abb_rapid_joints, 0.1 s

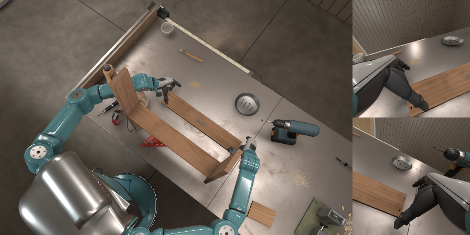R joints 86 53 -82 70 -99 51 -149, 642 -357 77, -3 27 -96, 99 -14 -7, 72, tips 15 -12 123, 16 106 124, 6 44 74. L joints 74 22 -65 68 58 -52 55, 666 66 66, -3 -50 -86, -100 -5 6, 72, tips 15 12 123, 16 -105 124, 6 -44 75. Torso joints 298. Camera 256 -249 1331, 24 17 -96, 60 -80 1
T_ROB_R: MoveAbsJ [86.0,52.8,-82.1,69.9,-98.6,50.7,-148.6], vmax, fine, tool0;
T_ROB_R: g_MoveTo 71.9;
T_ROB_R: Set_thumb [15.2,-12.3,123.0];
T_ROB_R: Set_index [15.6,105.5,123.8];
T_ROB_R: Set_middle [5.9,43.7,74.3];
T_ROB_L: MoveAbsJ [73.6,22.3,-65.0,68.3,57.7,-52.2,55.4], vmax, fine, tool0;
T_ROB_L: g_MoveTo 71.8;
T_ROB_L: Set_thumb [15.2,12.3,123.0];
T_ROB_L: Set_index [15.6,-105.5,123.8];
T_ROB_L: Set_middle [5.8,-43.6,74.6];
Set_torso [298.4];

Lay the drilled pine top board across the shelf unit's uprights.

T_ROB_R: MoveAbsJ [85.7,53.7,-80.1,71.7,-99.8,52.0,-147.7], vmax, fine, tool0;
T_ROB_R: g_MoveTo 71.5;
T_ROB_R: Set_thumb [15.0,-12.0,123.1];
T_ROB_R: Set_index [15.8,105.6,124.2];
T_ROB_R: Set_middle [6.1,44.0,74.8];
T_ROB_L: MoveAbsJ [72.7,22.3,-61.9,70.1,55.8,-54.5,55.3], vmax, fine, tool0;
T_ROB_L: Set_thumb [15.1,11.9,123.1];
T_ROB_L: Set_index [15.8,-105.6,124.2];
T_ROB_L: Set_middle [5.8,-43.6,74.5];
Set_torso [288.6];
